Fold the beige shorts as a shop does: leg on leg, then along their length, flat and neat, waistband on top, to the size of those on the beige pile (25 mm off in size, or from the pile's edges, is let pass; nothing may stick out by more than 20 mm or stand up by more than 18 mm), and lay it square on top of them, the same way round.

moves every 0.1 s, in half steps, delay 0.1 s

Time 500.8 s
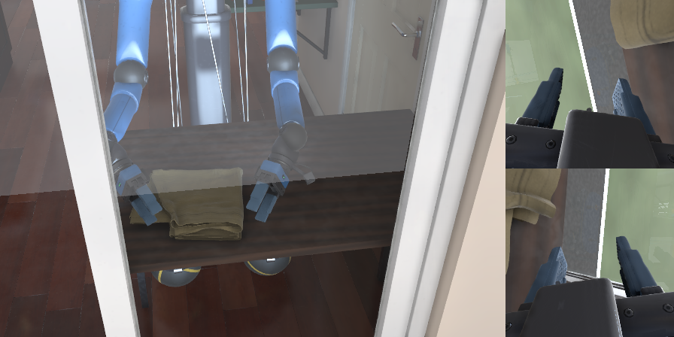C535 R439736528561553440532415458059e408697642 L502738533459553425531585543060e521691655

L500500500
L498500499
R500500500500500500505 L499498502500500500504
R500498507 L498500509
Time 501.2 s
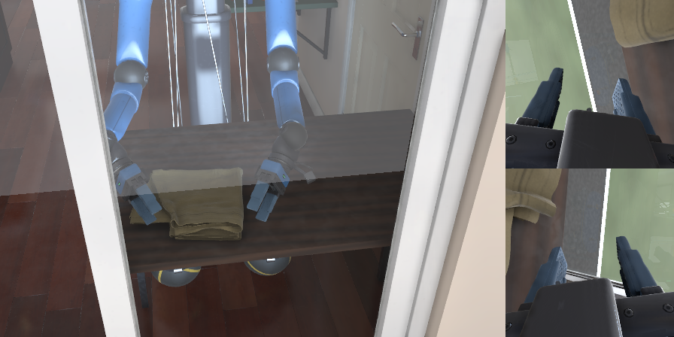C535 R439736528560553440533415458059e408697642 L502738533460553425531585543060e521691655

R496496515499500502509 L500500517499500502509
R493496522497500500500 L500498523
R494498528497502500509 L501500528499498502506
R493496530 L500502530498496503500
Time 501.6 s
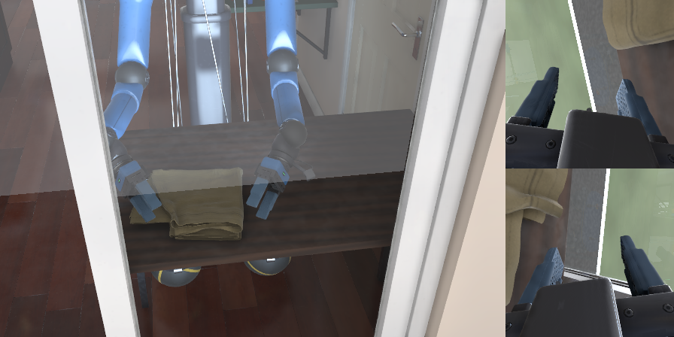C535 R438736532560553440533415459072e408699646 L502738537459552425530585543073e521695659

R492496531497500500504 L500502533499496504504
R492496534497500500500 L501502536499498504500
R492496537497502500505 L499502537498498503504
R491494536497502500500 L501502538498498503500
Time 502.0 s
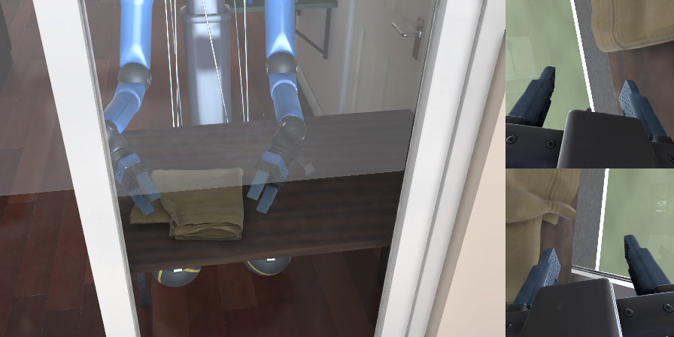C535 R436735539559552438533415460081e408704654 L502738544460551424527586543081e520701667

R491494536497502500504 L501502538498498503505
R490496533 L499502537499498504500
R492498531497500500504 L499502534499496504504
R493496530497500500500 L502502531
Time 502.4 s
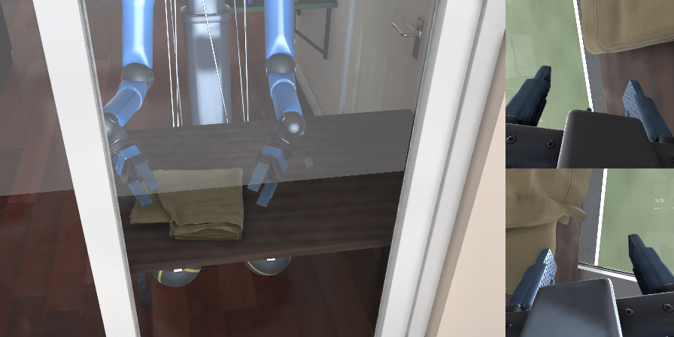C535 R434734546558551436533414461089e408708663 L502739553460549422524587543090e520706677

R494496528497500500504 L501502528499498502504
R496496522 L500502523498498503500
R495498516 L500502517
R497500508 L500500510
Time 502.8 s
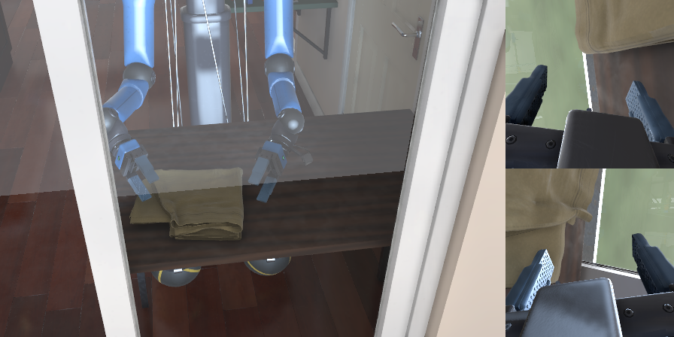C535 R433734552558550435533413462093e408710669 L503739558461547421521588542094e519709684

R500500503
R500500500500502500500
hold
hold
